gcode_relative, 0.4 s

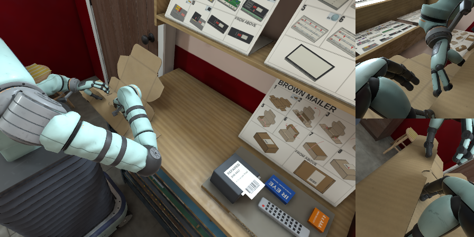R 355 -36 863, 7 3 -100, 5 100 3, 81, tips 12 -10 103, 18 89 104, 3 91 105. L 330 63 920, 53 -52 -67, -49 46 -74, 44, tips 13 -13 104, 18 -70 106, 3 -71 106. Base. Camera 46 -661 1536, 52 45 -72, 71 -70 7

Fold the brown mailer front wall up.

T2 G91 G1 X-5.3 Y0.5 Z4.2 A-0.5 B-1.2 C-0.4 S56.2
T2 M100 (thumb) -1.0 4.4 0.0
